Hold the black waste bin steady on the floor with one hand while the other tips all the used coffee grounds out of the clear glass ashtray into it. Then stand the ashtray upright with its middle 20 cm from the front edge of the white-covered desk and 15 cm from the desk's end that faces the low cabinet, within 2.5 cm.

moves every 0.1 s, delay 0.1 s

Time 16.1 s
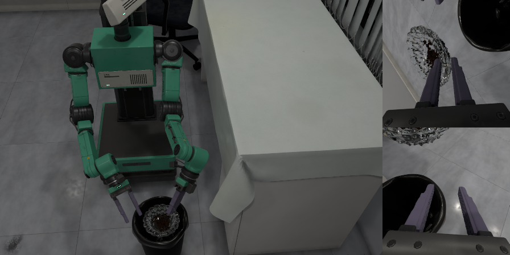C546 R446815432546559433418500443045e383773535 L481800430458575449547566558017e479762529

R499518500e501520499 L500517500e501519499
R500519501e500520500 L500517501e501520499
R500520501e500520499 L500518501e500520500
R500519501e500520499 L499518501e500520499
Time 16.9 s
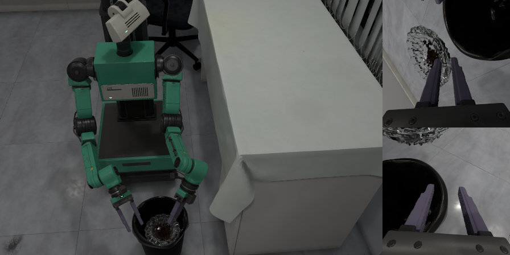C546 R446832432546559433418500443045e383791535 L481818430458575449547566558017e479779529

R500503500e501507499 Le501507499
Re501501500 L500498501
hold
hold
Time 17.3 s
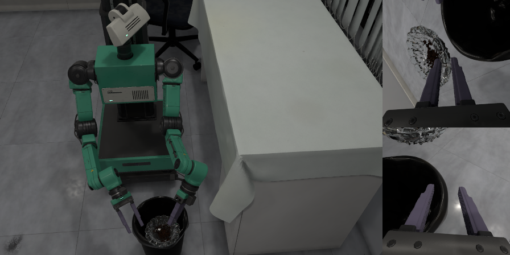C546 R446834432546558433418500443045e383795535 L481819430458575448547566558017e479783528

hold
R504508496500501500500
R508518492
R508523492
R505524495
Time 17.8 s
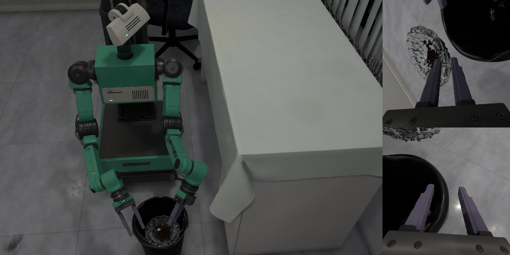C546 R448838430546559433417500444045e385793533 L481819430458575448547566558017e479783529

R502521499
R500517500
R500509501
R500502501
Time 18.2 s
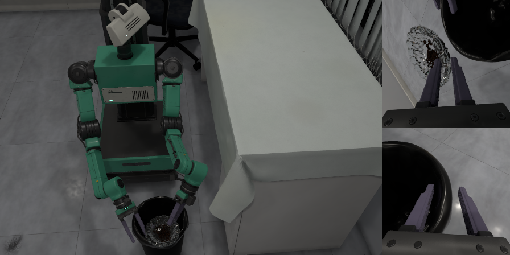C546 R449848428546559433417501444045e389790529 L481819430458575448547566558017e479783529

hold
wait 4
R500498501
hold
hold
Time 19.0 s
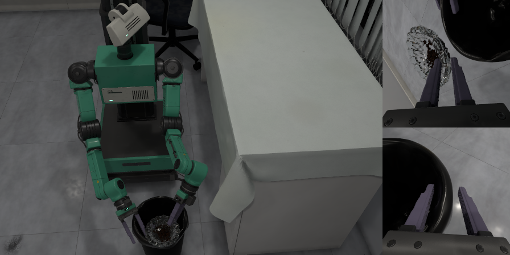C546 R449849428546559433417500444045e389790528 L481820430458575448547566558017e479783529

R500498501500500500460
R500498501500500500460
R499498501499500500460
R499498501499500500476
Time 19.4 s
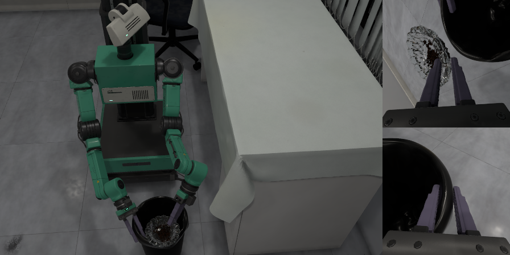C546 R449849428546559433417500444011e389790528 L481820430458575448547566558017e479783529

hold
hold
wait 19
L503498503498501496500
L507498505497503492500
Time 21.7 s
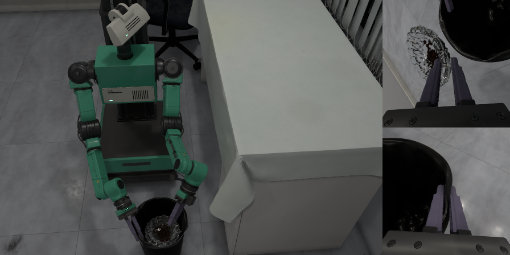C546 R449849428545559433417501444009e389790529 L481820430458575448547566558017e479783529

L509497506496505489500
L510497507495506486500
L510497508494506485500
L510497508494507485500
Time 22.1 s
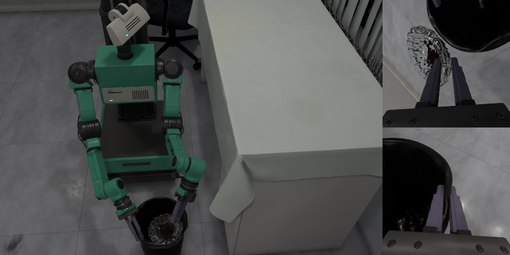C546 R449849428546559433417501444009e389790529 L485819432468579447562559551017e479786532

L509496508495507484500
L508495508495506484500
L506495508495506484500
L505495508495507484500
